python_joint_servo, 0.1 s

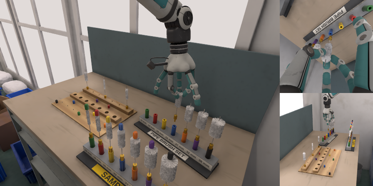R joints 5 48 73 -12 57 -6, 722 -105 230, 2 -18 -98, 99 12 0, 15, tips 0 -15 146, 89 -29 145, 9 13 146, -9 13 147, -90 -29 145. Torso joints 841. Base. Camera 288 -454 517, 52 71 -47, 81 -58 2
arm.servo_j([0.094, 0.843, 1.268, -0.207, 0.998, -0.100])
arm.gripper.move(0.015)
arm.move_thumb(0.000, -0.015, 0.146)
arm.move_index(0.089, -0.029, 0.145)
arm.move_middle(0.009, 0.013, 0.146)
arm.move_ring(-0.009, 0.013, 0.147)
arm.move_little(-0.090, -0.029, 0.145)
torso.move(0.841)
base.move(0.000, 0.000, 0.000)

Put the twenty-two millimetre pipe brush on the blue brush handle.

arm.servo_j([0.096, 0.845, 1.276, -0.208, 0.989, -0.100])
arm.gripper.move(0.000)
arm.move_thumb(0.000, 0.009, 0.129)
arm.move_middle(-0.004, -0.004, 0.132)
arm.move_ring(0.003, -0.007, 0.132)
arm.move_little(-0.089, -0.029, 0.145)
